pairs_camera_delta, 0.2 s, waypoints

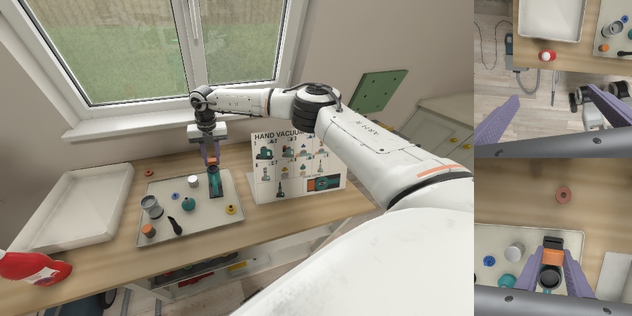R -100 15 638, 0 73 69, 98 -13 13, 35. L -455 118 168, 0 73 68, 88 -32 35, 128. Base. Head -28 43. Camera 1210, 0 -73 -68

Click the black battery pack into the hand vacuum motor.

R: position x=+1 y=+8 z=+7 rotation rx=+2.0 ry=+0.0 rz=+0.7 grip=-14 | L: position x=+0 y=+0 z=+0
